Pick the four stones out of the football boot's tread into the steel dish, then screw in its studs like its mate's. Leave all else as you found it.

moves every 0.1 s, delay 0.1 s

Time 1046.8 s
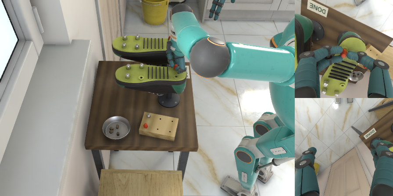C551 R576678519500600499435500424126t500425646i512574647m488574647e630633567 L526701456500600500533500406009t500515631i512489631m488490632e535622384

L500498500500479500500t500501499i500496499m500496499
L500497501499462500500i500498499
L501498501499452500500t500499499
L500500500500447500500e500500501
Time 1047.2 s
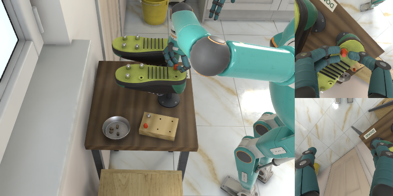C551 R576678519500600499435500424126t500425646i512574647m488574647e630633567 L526700456500600500567499425014t500517630i512485631m488485631e535622384

L500500500500444501500t500499500
L500500500500443500500
L500499501500444500500e500500500
L499500500500444500500
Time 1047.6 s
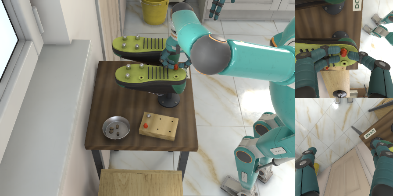C551 R576678519500600499435500424126t500425646i512574647m488574647e630633567 L526700456500600500600500498014t500516630i512485631m488485631e536621385

L499500500500444500500
L500500500500444500500
L500500500500444500500
L500500501500444500500e500500501
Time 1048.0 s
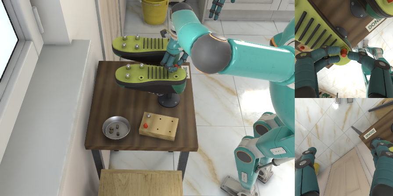C551 R576678519500600499435500424126t500425646i512574647m488574647e630633567 L526700456500600500569500572014t500516630i512485631m488485631e536620385

L500500500500444500500
L499500500500444500500
L499499500500444500500
L500500499499444500500e500499501
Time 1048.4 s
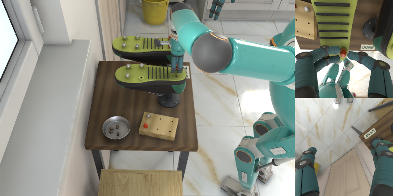C551 R576678519500600499435500424126t500425646i512574647m488574647e630633567 L525700456500600501494499600014t500516630i512485631m488485631e536619385

L500500500499444500500
L500501500500444500500
L500500500500444500500
L500500499500444500500e500500500
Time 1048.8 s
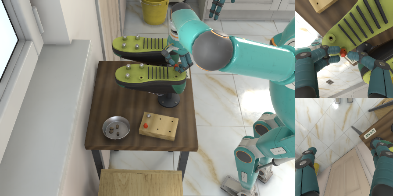C551 R576678519500600499435500424126t500425646i512574647m488574647e630633567 L525700456500600500422500563014t500516630i512485631m488485631e536618386

L500500500500444500500
L500501499500444500500
L501500500500444500500
L501500500500445500500
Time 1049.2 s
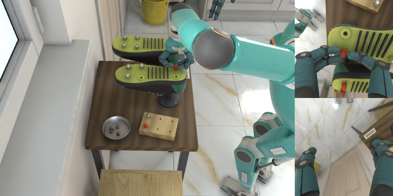C551 R576678519500600499435500424126t500425646i512574647m488574647e630633567 L525700456500600500401500485014t500516630i512485631m488485631e537617386

L500502500500448500500e500499501
L500503500500455500500
L500503500500472500500
hold
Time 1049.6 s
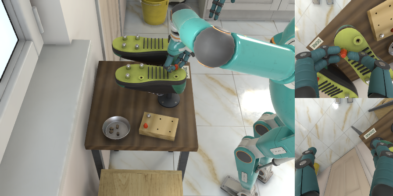C551 R576678519500600499435500424126t500425646i512574647m488574647e630633567 L525701456500600500435500424014t500516630i512485631m488485631e537616386

hold
hold
L500500499500501500500t500495500i500505500m500505500
L500499499500502500500
L500499500500504500500t500495500i500505500m500505500
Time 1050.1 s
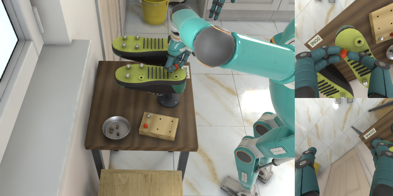C551 R576678519500600499435500424126t500425646i512574647m488574647e630633567 L525701456500600500437500422012t500515630i512486631m488486631e537616386

L500500500500508500500t500502499i500505500m500505500
L500500501500523500500i500505500m500505500
L500500500500539500500t500500499i500500499m500501500
L499501500500549500500t500495498i500502498m500501498e498505498
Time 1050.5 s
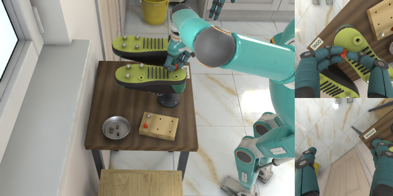C551 R576678519500600499435500424126t500425646i512574647m488574647e630633567 L526701456500600500424500435006t500515630i512491631m488492631e537616386

L499501499500554500500t500491496i500505496m500504496
L499500500500556500500t500490495i500507496m500506496
L500500500500556500500t500491495i500508496m500507496
L500500500500556500500i500509495e499503499
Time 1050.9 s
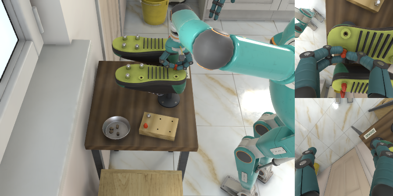C551 R576678519500600499435500424126t500425646i512574647m488574647e630633567 L525701456500600500400500505005t500513629i512490631m488491631e537617386

L500500500500556500500
L500500500500556500500m500508496
L500500500500556500500e499503498
L500500500500556500500
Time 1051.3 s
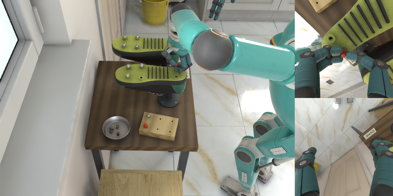C551 R576678519500600499435500424126t500425646i512574647m488574647e630633567 L525701456500600500437500577005t500513629i512490631m488491631e536618386

L499500500500556500500
L499500500500556500500e499503498
L499500500501556500500
L499500500501556500500
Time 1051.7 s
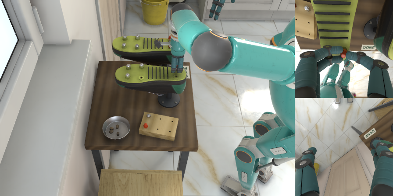C551 R576678519500600499435500424126t500425646i512574647m488574647e630633567 L526701456500600500504500600005t500513629i512490631m488491631e536619386

L499500500500556500500
L499500500500556500500e499503499
L499500500500556500500
L499500500501557500500
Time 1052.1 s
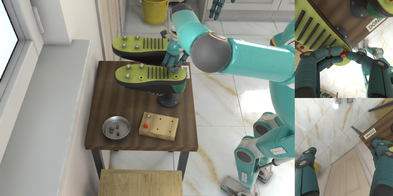C551 R576678519500600499435500424126t500425646i512574647m488574647e630633567 L526701456500600500582500557005t500513629i512490631m488491631e536620385

L499500500501557500500
L499500500500556500500e499503498
L499500500500555500500
L499500500500556500500
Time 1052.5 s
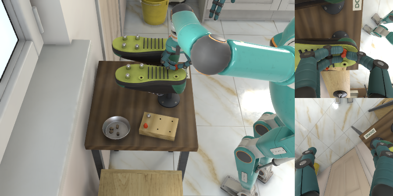C551 R576678519500600499435500424126t500425646i512574647m488574647e630633567 L526701456500600500597500477005t500513629i512490631m488491631e535621385

L500500500500556500500
L500500500500553500500e499504499
L500500500500546500500
L500500500500528500500
